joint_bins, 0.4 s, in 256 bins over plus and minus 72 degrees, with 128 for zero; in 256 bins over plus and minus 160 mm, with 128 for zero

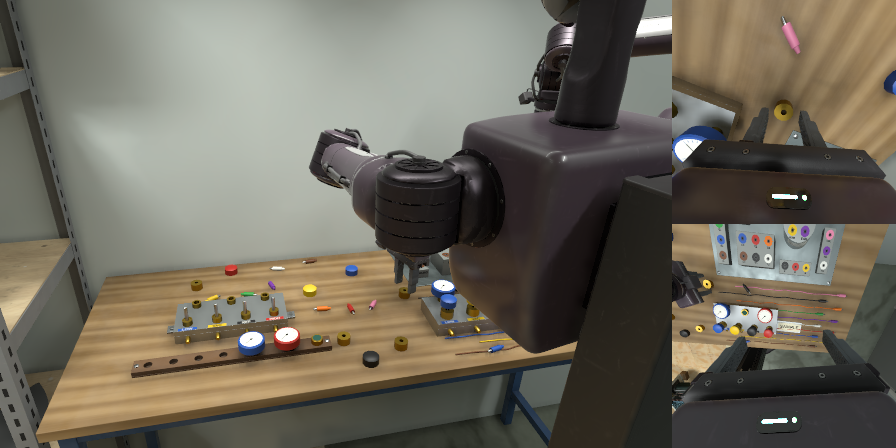R joints -12 132 26 117 -75 40 137, 405 -315 344, 0 0 -100, 0 -100 0, 110. L joints 87 -1 -113 69 -68 5 79, 493 -35 39, 0 0 -100, 99 15 0, 44. Torso joints 774. Base. Camera -369 511 673, 84 -34 -42, -38 -93 1

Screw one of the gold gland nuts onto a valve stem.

128 128 128 128 128 128 128 255 123 127 128 124 130 126 133 55 128 128 128 128
